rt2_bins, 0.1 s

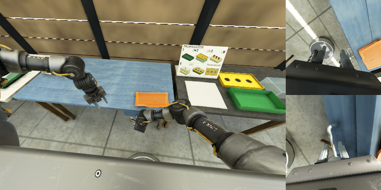R 472 36 721, 59 -2 -81, 80 -3 59, 30. L 444 307 973, 0 -9 -100, 70 -71 6, 46. Base. Head 5 52. Camera 125 7 1512, 61 5 -79, 9 -100 0

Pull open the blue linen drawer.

0 130 128 125 128 127 128 185 128 128 128 128 128 128 148 128 128 128 128 128
